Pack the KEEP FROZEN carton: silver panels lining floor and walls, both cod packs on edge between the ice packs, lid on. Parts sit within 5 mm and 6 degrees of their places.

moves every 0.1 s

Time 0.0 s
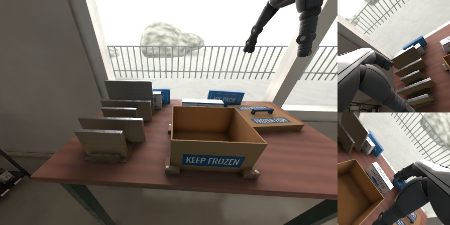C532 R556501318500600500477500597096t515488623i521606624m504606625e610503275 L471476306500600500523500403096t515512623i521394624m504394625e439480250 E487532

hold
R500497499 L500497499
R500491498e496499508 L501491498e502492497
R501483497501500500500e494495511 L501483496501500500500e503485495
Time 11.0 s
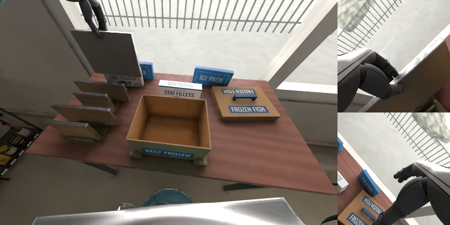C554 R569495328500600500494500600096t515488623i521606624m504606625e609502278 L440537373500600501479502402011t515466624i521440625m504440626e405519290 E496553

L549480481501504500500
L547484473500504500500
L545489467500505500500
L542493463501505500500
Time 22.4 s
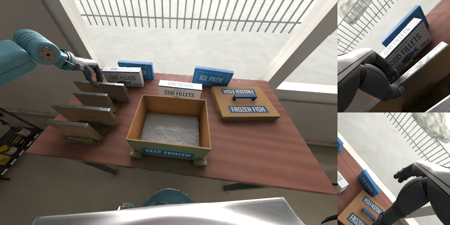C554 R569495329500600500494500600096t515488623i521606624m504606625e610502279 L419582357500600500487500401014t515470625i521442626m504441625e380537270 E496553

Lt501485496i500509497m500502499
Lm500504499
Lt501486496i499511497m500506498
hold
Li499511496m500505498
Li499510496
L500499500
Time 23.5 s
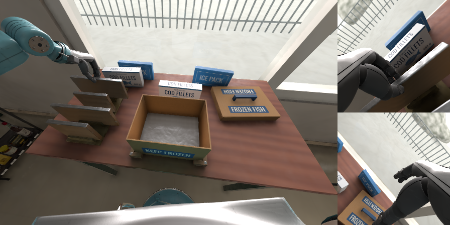C554 R569495328500600500494500600096t515488623i521606624m504606625e610502279 L419574357500600500486500401012t515468625i521442626m504442625e380535270 E496553

L508453496500503500500e504479504
L515451492500504500500e505479504
L525455488500505500500
L534462484500505500500
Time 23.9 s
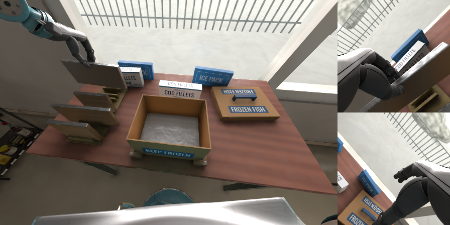C554 R569495329500600500494500600096t515488623i521606624m504606625e610502279 L425555354500600500481500402012t515468625i521442626m504442625e382527272 E496553

L541473480500505500500
L546483478500505500500
L548491477500505500500
L550496476500504500500e512492511
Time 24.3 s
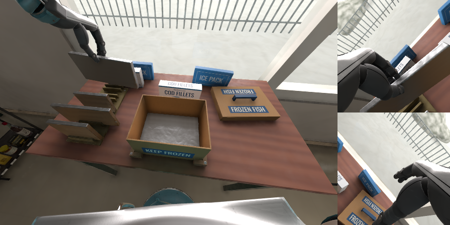C554 R569495329500600500494500600096t515488623i521606624m504606625e610502279 L444546345500600501474501404012t515468625i521442626m504442625e386522275 E496553

L550500476500504500500e514491512
L550500476500505500500e517491514
L549500476500505500500e521491516
L549500476500505499500e522492516
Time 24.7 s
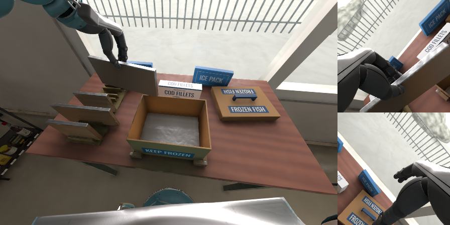C554 R569495329500600500494500600096t515488623i521606624m504606625e610502279 L465546335499600501468501405012t515468625i521442626m504442625e393518281 E496553

L550500476500505499500e526491517
L550500476500505500500e529489517
L550501476500505500500
L549501477500504500500
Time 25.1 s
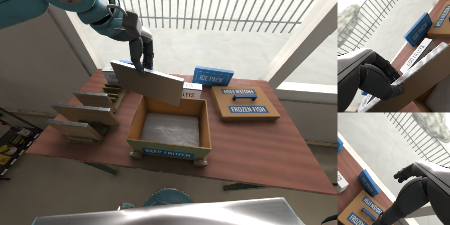C554 R569495328500600500494500600096t515488623i521606624m504606625e609502278 L486546324500600502461501408012t515468625i521442626m504442625e405514288 E496553

L543501479500503499500
L536502483500502499500
L527504487500502500500
L520505490500501500500
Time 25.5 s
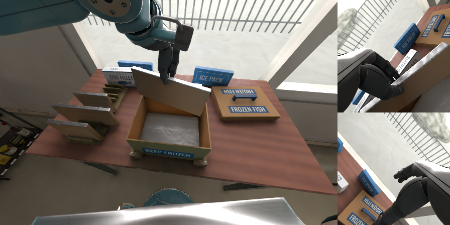C554 R569495328500600500494500600096t515488623i521606624m504606625e609502279 L501547317500600502458501409012t515468625i521442626m504442625e418511293 E496553

L511503494
L504501498
hold
hold
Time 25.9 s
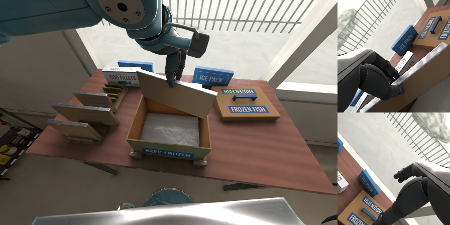C554 R569495328500600500494500600096t515488623i521606624m504606625e610502279 L504548315500600502458502409012t515468625i521442626m504442625e421511294 E496553

L499503501
L499507502499499500500
L499515502499498500500
L500522502500498499500e499508502
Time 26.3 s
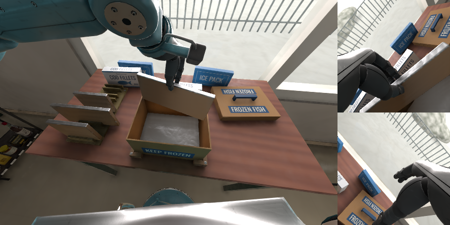C554 R569495328500600500494500600096t515488623i521606624m504606625e609502278 L504552316500600501459501409012t515468625i521442626m504442625e421513294 E496553

L501529505500495499500
L501532508500491500500
L501532513500487500500
L501528518500485500500
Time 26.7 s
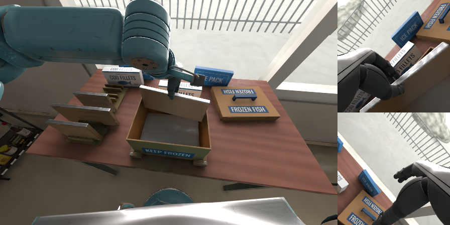C554 R569495329500600500494500600096t515488623i521606624m504606625e610502278 L504566320501600501473501404012t515468625i521442626m504442625e423519296 E496553

L502525518500484500500
L502522515500486500500
L501518511501492500500
L500515506t501489497i499507498m500503499
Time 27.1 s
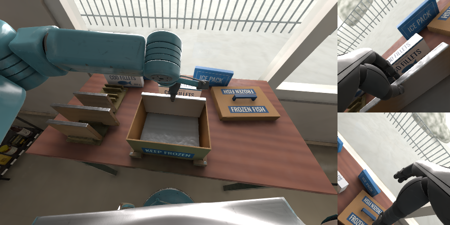C554 R569495329500600500494500600096t515488623i521606624m504606625e610502278 L505574326501600501488501401012t515468625i521442626m504442625e428524298 E496553

L500508502t500496499i500502499m500501499
L500503500500500500500t500501500i500499500m500499500
L500501500t500501500i500499500m500499500
Lt500502500i500499500m500498500
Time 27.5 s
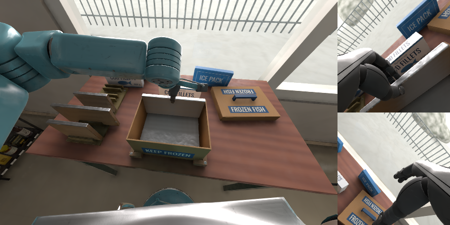C554 R569495329500600500494500600096t515488623i521606624m504606625e610502279 L505576326501600501489501401015t515470625i521441626m504441625e428525299 E496553

Lt500502500i500498500m500497500
Lt500505499i500493499m500493500
Li500492499m500491500
Lt500502500
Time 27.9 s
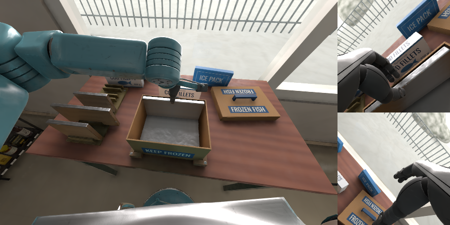C554 R569495329500600500494500600096t515488623i521606624m504606625e610502279 L505576326501600501488501401027t515475624i521434625m504433625e428525299 E496553

Lm500498500
Lt501502500i500497500m500498500
L500503501i500497500e500498500
L500507501
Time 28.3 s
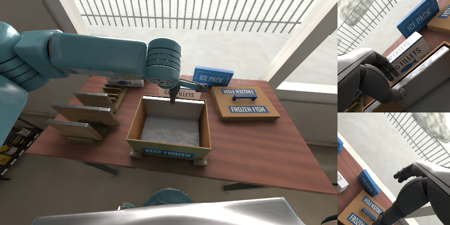C554 R569495328500600500494500600096t515488623i521606624m504606625e610502279 L505576326501600501488501401032t515476624i521430625m504430625e428524299 E496553

L500511501t500501500
L501513501
L501510504
L501506508
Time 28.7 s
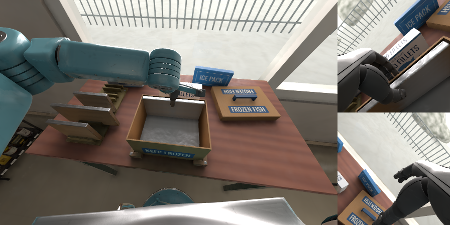C554 R569495328500600500494500600096t515488623i521606624m504606625e609502279 L505581328501600501488501401033t515477624i521429625m504430625e429527299 E496553

L501502507
hold
L500497498
L499495495
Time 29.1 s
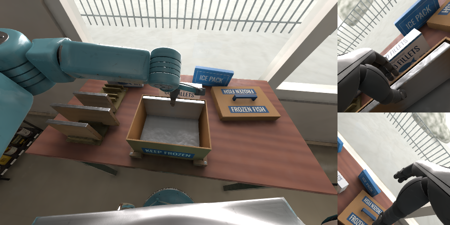C554 R569495328500600500494500600096t515488623i521606624m504606625e609502278 L506580328501600501488501401033t515478624i521429625m504430625e429527299 E496553

L499496495
hold
hold
hold
L500490500
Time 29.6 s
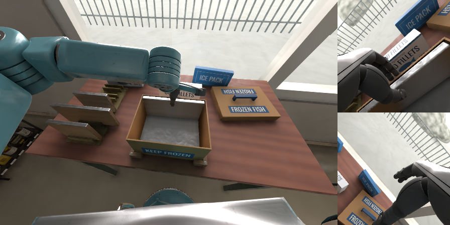C554 R569495328500600500494500600096t515488623i521606624m504606625e609502278 L505580327501600501488501401033t515477624i521429625m504430625e429527299 E496553

L500478500
L500466500e499478496
L500460500
L500463500
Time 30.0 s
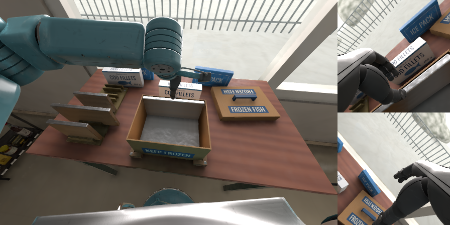C554 R569495329500600500494500600096t515488623i521606624m504606625e610502279 L505567327501600501488502401033t515477624i521429625m504430625e428519298 E496553

L500473500
L500486500
L500495500
hold
